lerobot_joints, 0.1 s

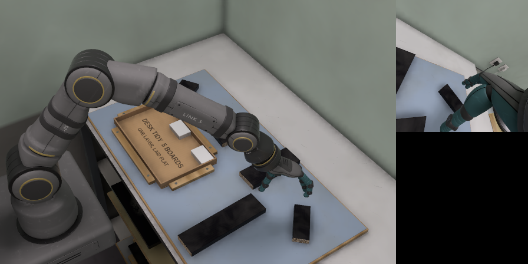R joints 12 29 -21 93 13 24 -3, 537 -252 122, -1 1 -100, 83 -56 -1, 81, tips 13 -10 103, 18 89 104, 3 90 105. Torso joints 505. Base. Camera 4 -764 1007, 37 61 -70, 85 -52 -1
{"j1.pos": 11.6, "j2.pos": 29.2, "j3.pos": -20.7, "j4.pos": 93.1, "j5.pos": 13.4, "j6.pos": 23.7, "j7.pos": -2.9, "grip.pos": 100, "thumb_x.pos": 12.6, "thumb_y.pos": -10.4, "thumb_z.pos": 103.3, "index_x.pos": 17.8, "index_y.pos": 89.0, "index_z.pos": 104.3, "middle_x.pos": 3.4, "middle_y.pos": 89.6, "middle_z.pos": 105.3, "t1.pos": 504.7, "forward.pos": 0.0, "left.pos": 0.0, "turn_left.pos": 0.0}

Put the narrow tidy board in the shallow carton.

{"j1.pos": 13.3, "j2.pos": 42.7, "j3.pos": -22.8, "j4.pos": 81.1, "j5.pos": 15.3, "j6.pos": 22.8, "j7.pos": 3.6, "grip.pos": 100, "thumb_x.pos": 12.6, "thumb_y.pos": -10.3, "thumb_z.pos": 103.3, "index_x.pos": 17.8, "index_y.pos": 89.0, "index_z.pos": 104.3, "middle_x.pos": 3.4, "middle_y.pos": 89.6, "middle_z.pos": 105.3, "t1.pos": 504.7, "forward.pos": 0.0, "left.pos": 0.0, "turn_left.pos": 0.0}
